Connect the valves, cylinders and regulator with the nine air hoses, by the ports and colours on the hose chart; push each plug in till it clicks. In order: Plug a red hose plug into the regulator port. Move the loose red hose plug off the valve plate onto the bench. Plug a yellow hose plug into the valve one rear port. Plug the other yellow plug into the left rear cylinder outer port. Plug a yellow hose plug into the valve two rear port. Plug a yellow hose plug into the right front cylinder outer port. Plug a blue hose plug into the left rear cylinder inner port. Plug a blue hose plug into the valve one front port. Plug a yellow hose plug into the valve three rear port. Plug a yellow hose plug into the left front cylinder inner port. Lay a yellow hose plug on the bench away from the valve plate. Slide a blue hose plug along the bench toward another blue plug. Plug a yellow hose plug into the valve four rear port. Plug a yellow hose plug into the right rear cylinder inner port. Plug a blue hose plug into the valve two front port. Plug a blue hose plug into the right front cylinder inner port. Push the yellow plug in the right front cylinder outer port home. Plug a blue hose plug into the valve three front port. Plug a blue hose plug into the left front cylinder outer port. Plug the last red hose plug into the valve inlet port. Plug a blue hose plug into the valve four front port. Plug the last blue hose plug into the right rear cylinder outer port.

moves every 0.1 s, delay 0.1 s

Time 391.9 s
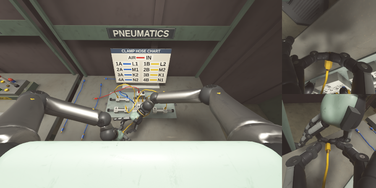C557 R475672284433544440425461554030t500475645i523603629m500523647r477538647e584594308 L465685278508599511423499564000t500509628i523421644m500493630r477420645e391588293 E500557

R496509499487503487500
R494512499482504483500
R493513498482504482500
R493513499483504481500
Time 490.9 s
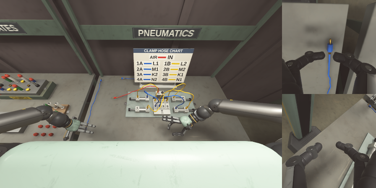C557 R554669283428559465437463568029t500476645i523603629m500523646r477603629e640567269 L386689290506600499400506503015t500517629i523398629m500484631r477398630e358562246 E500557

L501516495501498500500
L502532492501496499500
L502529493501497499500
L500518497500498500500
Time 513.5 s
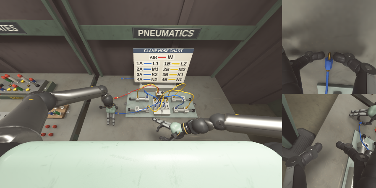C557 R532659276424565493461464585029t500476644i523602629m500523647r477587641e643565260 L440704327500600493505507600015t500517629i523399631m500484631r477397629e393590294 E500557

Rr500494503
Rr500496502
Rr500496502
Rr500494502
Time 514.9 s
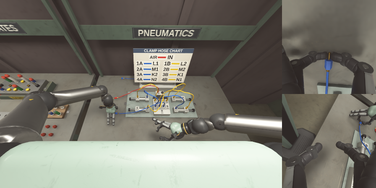C557 R532659276424565493461464585029t500476644i523602629m500523647r477561650e643565260 L440704327500600493505507600003t500512629i523400632m500491631r477397629e393590294 E500557

Rr500494500 Lt500491493i500501500m500517487r500505504
Rr500493499 Lt500484487i500503503m500526477r500506505
Rr500493499 L499498499t500483486i500505504m500526477r500506505
Rr500494499 L500489498t500483488i500505504m500526479r500506505
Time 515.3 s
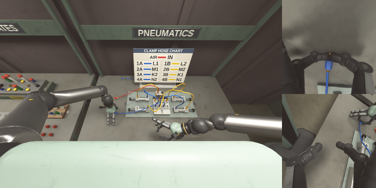C557 R532659276424565493461464585029t500476644i523602629m500523647r477552650e643565260 L440704327500600493505507600000t500510628i523403634m500494629r477401632e393590294 E500557

R497500499r500493499 L502480496t500485490i500505503m500524482r500506505
R484501500r500493498 L508478489501498498500t500487492m500521485r500507505
R471503500r500494498 L514481480502496496500i500502501m500520486r500507504
R464503501r500494498 L521487470503494493500t500487491i500504503m500520485r500504502
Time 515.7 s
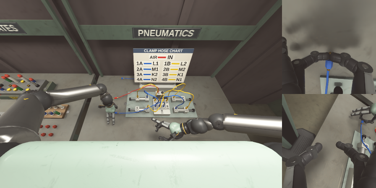C557 R529660276424565493461464585029t500476644i523602629m500523647r477543649e642567263 L442697325501600494504506600000t500510628i523410639m500495630r477408638e390587293 E500557

R464503501r500497499e481520532 L526491464503493491500i500506503m500521484r500504502
R464505501e478520532 L529493460503492491500t500486490i500504502m500521483r500505503e487504483
R465507501e477521529 L530494460503492491500e490505484
R466509502e475522527 L531494460502493491500t500485489i500503502m500523482r500504502
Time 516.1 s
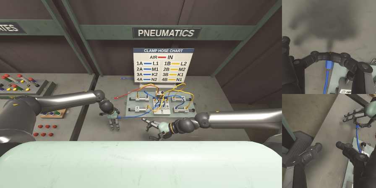C557 R514661277424565492461464585029t500476644i523602629m500523647r477538647e634576276 L453693311512599499494502600000t500510628i523415642m500495630r477414641e384588286 E500557

R467511502 L530494460502493490500
R467512503 L530494460502492490500i500504502m500524481r500502501
R467513503 L530494459502492490500t500484488i500502501m500524480r500502501
R468514503 L530494460502493490500
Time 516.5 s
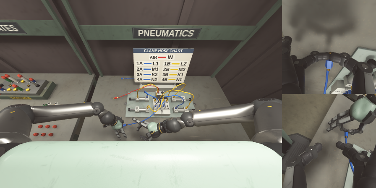C557 R499666278424565493461464585029t500476644i523602629m500523647r477538647e622586286 L467690294525597505482500598000t500510628i523417643m500495630r477418643e380592278 E500557

R471513503e472517516 L527495464502494491500t500483487i500502501m500525478r500502501
R481508501 L518496476501496494500
hold
Li500502501m500526478r500502501
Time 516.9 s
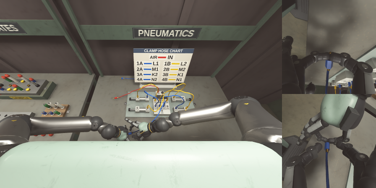C557 R487672279424565493461464585029t500476644i523602629m500523647r477538647e612594293 L478688281536593510473500596000t500509628i523419644m500495630r477420644e379597270 E500557

hold
hold
hold
hold
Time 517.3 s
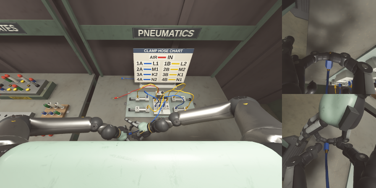C557 R487672279424565493461464585029t500476644i523602629m500523647r477538647e611594292 L478688281536593510473500596000t500510628i523421645m500495630r477422645e378596270 E500557

hold
hold
R499512501504499502500
R497524502508498504500
R497529502510497505500
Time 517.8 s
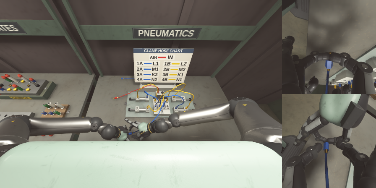C557 R487676280423564494461460583029t500476644i523602629m500523647r477538647e611595292 L478688281536593510473500596000t500510628i523421645m500495630r477422645e378596270 E500557

R497527503510497505500
R498517501
Re497502501
hold
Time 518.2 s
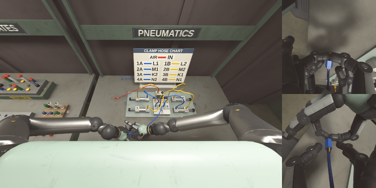C557 R485685281420560498461449577029t500476644i523602629m500523647r477538647e609602288 L478688281536593510473500596000t500510628i523421645m500495630r477422645e378596270 E500557

hold
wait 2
Rt500502501m500495500r500553491
Rt500506501m500492500r500564482
Rt500509500m500489499
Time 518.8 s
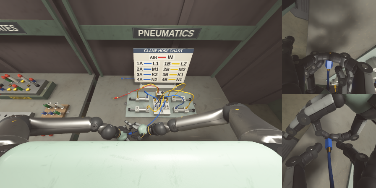C557 R486685281420560498461449577028t500476645i523602629m500522647r477550649e608601289 L478688281536593510473500596000t500510628i523421645m500495630r477422645e378596270 E500557

Rt500505500m500494500
Rt500505500m500495500
Rm500499500
Rt500512495i500499501m500481491r500499502
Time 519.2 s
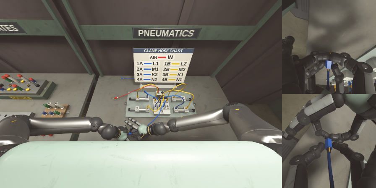C557 R486685281420560498461449577013t500483645i523602629m500514647r477602630e608601289 L478688281536593510473500596000t500510628i523421645m500495630r477422645e378596270 E500557

Rt500522488i500496504m500466479r500497503
Rt500526485i500492506m500462474r500494505
Rt500523487i500493506m500465477r500494505
Rt500524487i500494505m500463476r500494505
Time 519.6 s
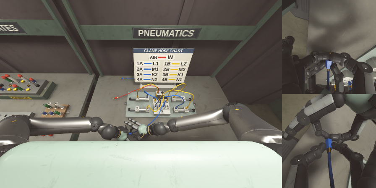C557 R485685281420560498461449577008t500486644i523597634m500511646r477598633e608601289 L478688281536593510473500596000t500510628i523421645m500495630r477422645e379596270 E500557

Rt500525487i500493505m500462475r500494505
Rt500525486i500494504m500461474r500493505
Rr500493504 Lt500491494m500515491
Ri500496502m500462475r500496503 Lt500501500m500501500
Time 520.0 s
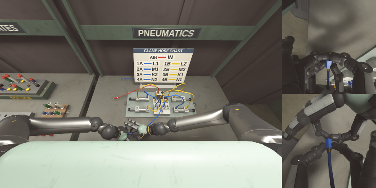C557 R485685281420560498461449577008t500486644i523589640m500511646r477591639e608601289 L478688281536593510473500596000t500510628i523421645m500495630r477422645e378596270 E500557

Ri500495503r500495503 Lm500500501
L500500499m500499500
Rt500525487i500495503r500498501 Lt500501500m500499500
Ri500497501r500499501 Lt500501499m500498499
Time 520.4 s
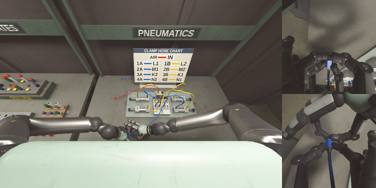C557 R485685281420560498461449577008t500486644i523585642m500512646r477585642e608601289 L478688281536593510473500596000t500511629i523421645m500494630r477422645e378596270 E500557

Lt500505500i500498499m500494500r500498499
Ri500498501r500499500 Lt500509500i500488493m500490500r500487493
Ri500496501r500503498 Lt500507500i500486492r500484491
Lt500503500i500486492m500496500r500485491
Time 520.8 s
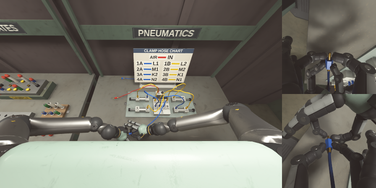C557 R486685281420560498461449577008t500486644i523581644m500512646r477584643e608601289 L478688281536593510473500596012t500516628i523415642m500487630r477415642e378596270 E500557

Li500487491r500489492
Lt500499501i500490492r500492493
hold
hold
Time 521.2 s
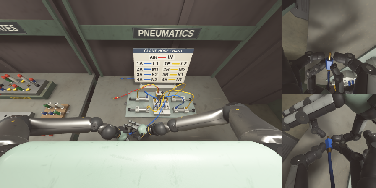C557 R486685281420560498461449577008t500486644i523578645m500512646r477586642e608601289 L478688281536593510473500596016t500518629i523400632m500484630r477403634e378596270 E500557

L496500498i500498498r500495495
L488500497
R502498500501500500500 L480499497500500501500
R505494502503499499500 L475497500500501503500
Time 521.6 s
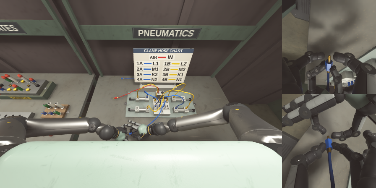C557 R486685281420560498461449577008t500486644i523578645m500512646r477586642e608601288 L475688280536593510473500596015t500517629i523398629m500484630r477403634e377595268 E500557

R506488506508496495500 L468494504500502504500
R505479511515492491500 L460491509500503506500
R503473514520489487500 L455490511499504508500
R501470515522488484500e488475529 L453489513499504508500
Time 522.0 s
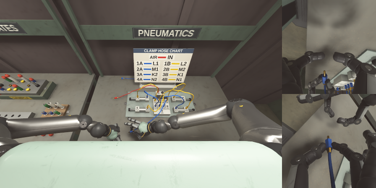C557 R488678285426567502450442564008t500486644i523578645m500512646r477586642e610597291 L459685283529595508477498597015t500517629i523397629m500484630r477402634e370587265 E500557

R499471514522487484500e482472534 L455489514499503508500
R499470514521485483500e473469537 L455488517499504508500
R500473515519484482500 L458487519498504508500
R501475518518483481500 L460486523498504508500
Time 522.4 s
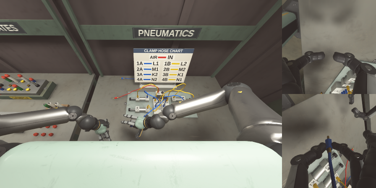C557 R488665293444582513423443527008t500486644i523578645m500512646r477586642e599582308 L437680290517598505484498599015t500517629i523397629m500484630r477402634e364574261 E500557

R502481522517483481500 L461486525498504509500
R502488526516483480500 L461486526498504509500
R503494529515482479500e447465523 L462486526498503508500e500488508
R503498531513482478500e449467518 L462486527499503508500
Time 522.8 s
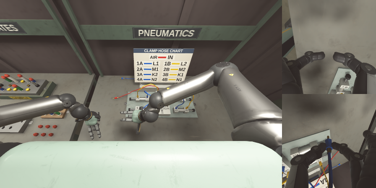C557 R489659302461590521408461496008t500486644i523578645m500512646r477586642e584570318 L421675300507600501489499599015t500517629i523397629m500484630r477402633e363570261 E500557

R504501532511482479500e455473510 L471489520499503506500
R505505534510482479500 L487494509
R506513532507486483500
R507522527504493491500 L502499499500500501500
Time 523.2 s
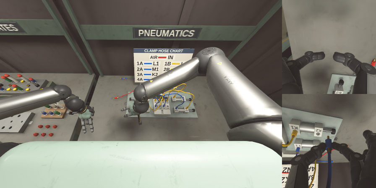C557 R491661317482594529406493466008t500486644i523578645m500512646r477586642e566559323 L412671307501600500492500600015t500517629i523397629m500484630r477402633e363566263 E500557

R509530525502497496500
R509533523e505516498
R506530520e502516497
R502523516e500512498
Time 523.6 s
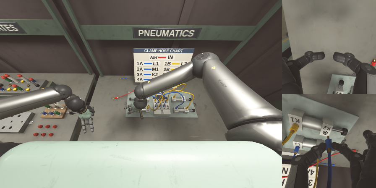C557 R493674328487594530408500461008t500486644i523578645m500512646r477586642e564563322 L412671307500600500492500600015t500517629i523397629m500484630r477402634e363566263 E500557

R500515509 L500499498
R500505503
hold
R501499499
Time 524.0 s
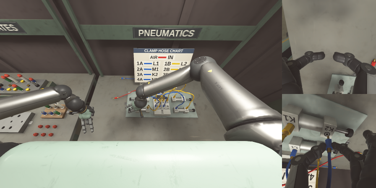C557 R494680332487594531408499461008t500486644i523578645m500512646r477586642e564567322 L412671307501600500492500600015t500517629i523397629m500484630r477402633e363566263 E500557

hold
hold
R501499499
L501499500
L502499500
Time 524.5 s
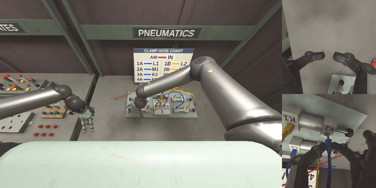C557 R493680332487594531408499462008t500486644i523578645m500512646r477586642e564567322 L412671307501600500492500600015t500517629i523397629m500484630r477402634e363566263 E500557

hold
hold
hold
R502502501498500502500
R503505503497500503500
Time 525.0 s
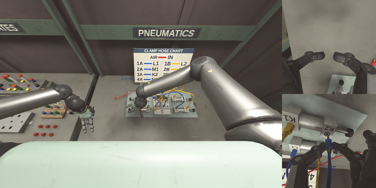C557 R493680332487594531408499462008t500486644i523578645m500512646r477586642e564567322 L412671307501600500492500600015t500517629i523397629m500484630r477402634e363566264 E500557

R503505502
R502504500
R501503499
R501504499
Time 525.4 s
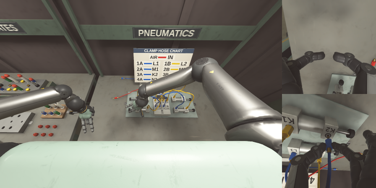C557 R494682333484595528408496462008t500486644i523578645m500512646r477587642e566568321 L412671307501600500492500600015t500517629i523397629m500484630r477402634e363566264 E500557

R501504499
R501504499
R501503499
hold
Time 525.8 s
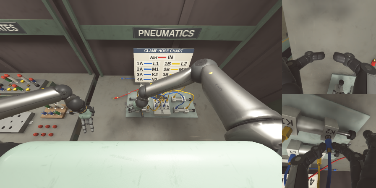C557 R494684334484595528408496462008t500486644i523578645m500512646r477587642e566569321 L412671307501600500492500600015t500517629i523397629m500484630r477402634e363566264 E500557

hold
R501505498
R501508498
R502510498
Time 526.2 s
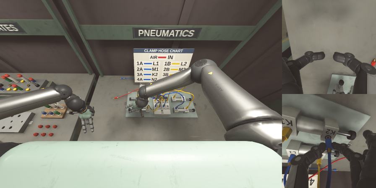C557 R494685334484595528408496462008t500486644i523578645m500512646r477587642e566570321 L412671307501600500492500600015t500517629i523397629m500484630r477402634e363566264 E500557

R502510498
R502512497
R502513497t500525486i500500501m500460473
R502510497t500526485m500459472
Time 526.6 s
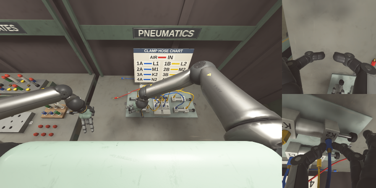C557 R494687334484594529408496462007t500487643i523578645m500512646r477587642e565572321 L412671307501600500492500600015t500517629i523397629m500484630r477402633e363566264 E500557

Rt500527485
R502509497t500528484m500457470
Rm500456468
Rt500529483
hold
Rt500522488m500464478
R502506497t500508497m500486495r500501500
R501503498t500499500m500499500
R501503498m500501500
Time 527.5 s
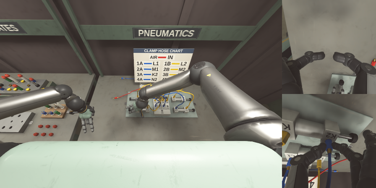C557 R494687334484594529408496462008t500486643i523578645m500512646r477587642e566572321 L412671307501600500492500600015t500517629i523397629m500484630r477402633e363566264 E500557

hold
R501501498t500499500r500498501
R501499497t500497500i500502499m500502500r500499501
R503496494t500492501i500509495m500508500r500506496
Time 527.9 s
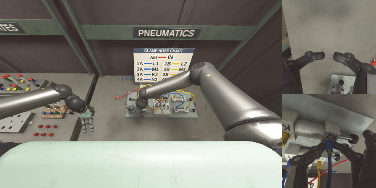C557 R494688333484595528408496462012t500484643i523578645m500514646r477586641e566572320 L412671307501600500492500600015t500517629i523397629m500484630r477402633e363566264 E500557

R505493489t500489501i500514492m500510500r500511492e502495501
R506492484t500493501i500514492m500507500r500507495e504495501
R506494478t500497501i500513491r500511491e503498500
R505496469i500511491e501503499
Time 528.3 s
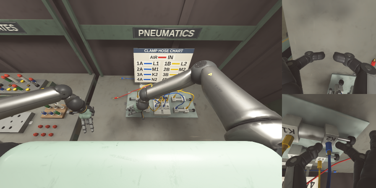C557 R496686329484595528408496462029t500476644i523590639m500523646r477592638e567571321 L412671307501600500492500600015t500517629i523397629m500484630r477402634e363566264 E500557

R503497461i500508493e497506499
R501496456i500506495r500506495e493509498
R500495454i500503498r500506495e490510498
R501494451r500507494e486512497
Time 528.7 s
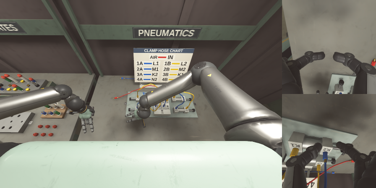C557 R497684314484595528408496462030t500475645i523601630m500523646r477597634e566573320 L412671307501600500492500600015t500517629i523397629m500484630r477402633e363566264 E500557

R501494453r500503497e483513496
R501496470
R501499490
hold
